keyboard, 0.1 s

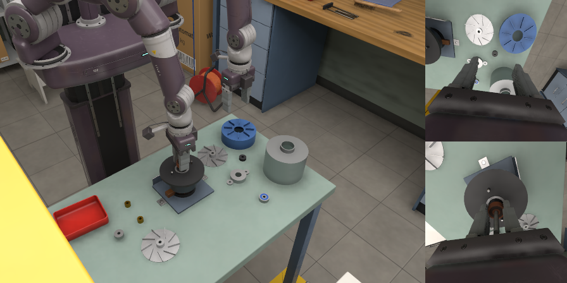R -80 764 778, -2 100 0, -48 -1 88, 29. L 84 675 954, 0 100 0, 77 0 64, 68. Base. Camera 886, 1 66 75, 100 -2 0

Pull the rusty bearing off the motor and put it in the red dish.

R> r1 e12 x29
